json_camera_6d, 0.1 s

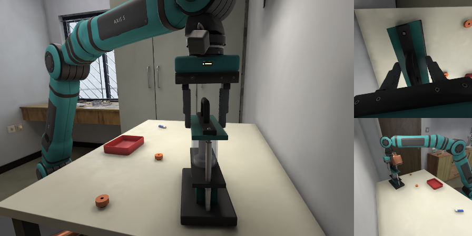R 55 6 357, 2 98 22, -100 1 5, 55. Camera 1090, -2 -98 -22
{"arm": {"position": [0.055, 0.006, 0.357], "rotation": [-0.043, 0.217, -0.975, -0.999, 0.012, 0.047], "gripper": 0.055}}

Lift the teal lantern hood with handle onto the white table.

{"arm": {"position": [0.055, -0.029, 0.354], "rotation": [-0.043, 0.217, -0.975, -0.999, 0.011, 0.047], "gripper": 0.045}}
